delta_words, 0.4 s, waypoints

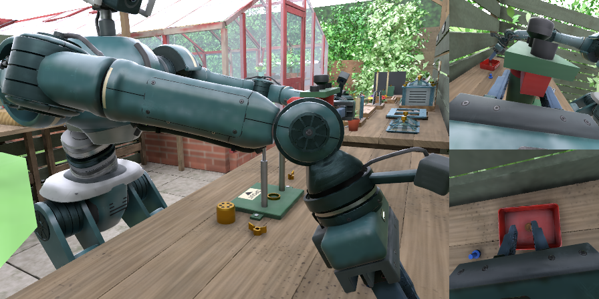R 172 241 262, 45 86 -23, -45 0 -89, 28. L 226 113 769, -52 -1 -85, -85 1 52, 54. Base. Camera 1118, -1 24 97, 100 4 0

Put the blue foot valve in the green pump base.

R right 15 down 5 away 154 ccw 11 L left 1 up 4 tipaway 0 close 10 B500500500
